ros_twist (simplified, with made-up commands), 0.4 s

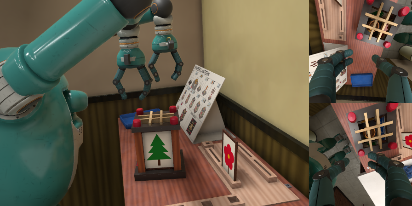R 334 -38 286, -1 0 -100, 89 -46 -1, 43, tips 0 -35 146, 12 25 147, -12 25 147. L 475 65 310, 0 1 -100, -100 4 0, 44, tips 0 36 146, 12 -25 147, -12 -25 147. Base. Camera 193 -922 506, 22 94 -27, 97 -25 -9

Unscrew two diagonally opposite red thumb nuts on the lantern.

right_twist: {linear: {x: -0.011, y: -0.029, z: -0.085}, angular: {x: -0.01, y: 0.01, z: -1.19}}
right_gripper: {position: 0.016}
right_thumb: {thumb_x: 0.000, thumb_y: 0.024, thumb_z: -0.006}
right_index: {index_x: 0.000, index_y: -0.021, index_z: -0.005}
right_middle: {middle_x: 0.000, middle_y: -0.021, middle_z: -0.005}
left_twist: {linear: {x: 0.009, y: -0.080, z: -0.131}, angular: {x: 0.00, y: 0.00, z: 0.00}}
left_gripper: {position: 0.017}
left_thumb: {thumb_x: 0.000, thumb_y: -0.025, thumb_z: -0.006}
left_index: {index_x: 0.000, index_y: 0.018, index_z: -0.005}
left_middle: {middle_x: 0.000, middle_y: 0.018, middle_z: -0.005}
cmd_vel: {linear: {x: 0.000, y: 0.000}, angular: {z: 0.000}}
